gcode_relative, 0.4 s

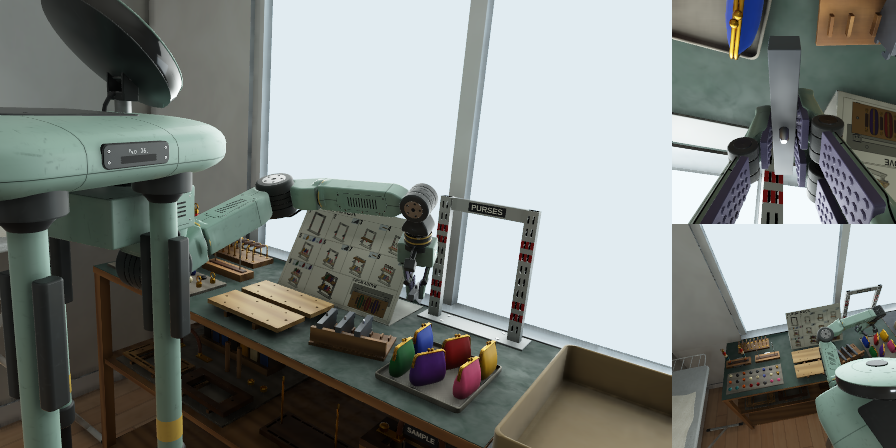R 632 -443 923, 33 2 -94, -3 100 1, 13. Base. Camera -544 -703 1354, 90 37 -23, 39 -92 6

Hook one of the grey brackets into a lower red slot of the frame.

G91 G1 X22.6 Y-22.7 Z4.3 A-0.1 B0.1 C-0.7 S0.1
